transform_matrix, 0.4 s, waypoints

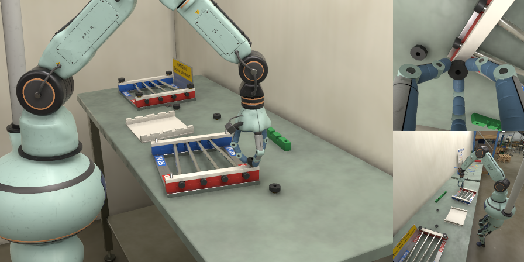R 466 -233 71, 0 -1 -100, 17 98 -1, 24, tips 0 -20 146, 17 10 146, -17 10 146. Base. Camera -150 -1251 623, 38 85 -37, 91 -42 -4
matrix: -0.985 0.174 0.000 0.466 0.174 0.985 -0.005 -0.233 -0.001 -0.005 -1.000 0.071; gripper: 0.024; thumb: 0.000 -0.020 0.146; index: 0.017 0.010 0.146; middle: -0.017 0.010 0.146
base: 0.000 0.000 0.000

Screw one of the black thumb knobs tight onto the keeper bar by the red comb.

matrix: -0.413 0.911 0.005 0.465 0.911 0.413 -0.004 -0.233 -0.005 0.003 -1.000 0.072; gripper: 0.009; thumb: 0.000 -0.011 0.142; index: 0.006 0.004 0.141; middle: -0.006 0.002 0.140
